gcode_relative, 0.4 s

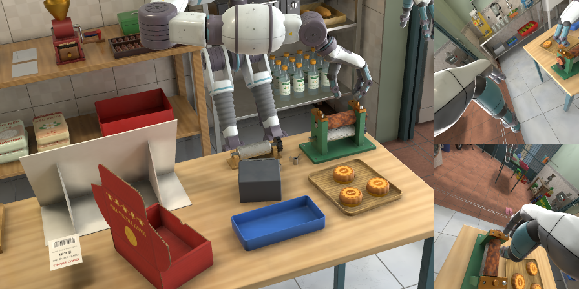R 680 90 198, 1 -1 -100, 27 96 0, 37, tips 21 29 153, 30 86 154, 5 87 154. L 546 422 299, 0 0 -100, -100 0 0, 119, tips 21 14 152, 30 -130 154, 6 -130 154. Base. Camera 2026 -712 959, -83 23 -51, 31 95 -9

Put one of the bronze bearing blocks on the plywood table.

T1 G91 G1 X-3.7 Y27.9 Z-34.8 A0.2 B0.0 C11.9 S33.9
T1 M100 (thumb) 0.8 -0.5 0.0
T1 M100 (index) -0.2 -0.4 0.0
T1 M100 (middle) 0.0 -1.2 0.0
